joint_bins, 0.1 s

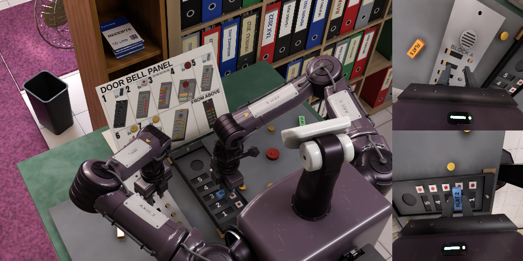R joints 98 22 -111 108 -70 1 87, 407 -53 81, 0 0 -100, -100 3 0, 19. L joints 107 27 -127 96 -59 12 -6, 497 141 81, 1 0 -100, 28 -96 0, 33. Torso joints 812. Base. Camera -306 503 1441, 54 -34 -77, -54 -84 0

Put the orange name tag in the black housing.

126 123 128 125 127 128 131 0 130 143 126 132 127 125 88 76 127 128 128 128
